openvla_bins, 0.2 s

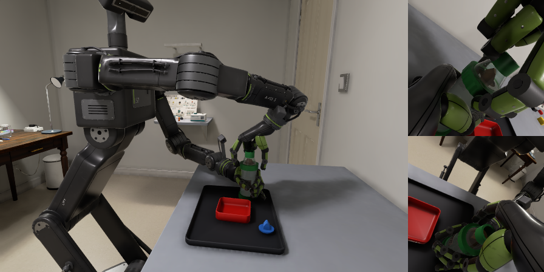R 140 85 703, -1 98 20, -91 -9 41, 67, tips 15 6 125, 24 87 126, 6 88 126, -10 43 57, -22 41 51. L 143 150 671, -4 35 -94, -100 -1 3, 1, tips 15 -31 121, 20 -48 123, 4 -46 121, -12 -48 122, -28 -85 110. Base. Camera 345, 0 -98 -20

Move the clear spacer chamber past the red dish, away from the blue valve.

128 128 127 127 206 144 186 128 130 128 128 126 128 128 126 128 128 127 129 128 128 129 128 128 127 128 128 128 0 128 128 128 128 128 128 128 128 128 128 128 128 128 128 128 128 128 128
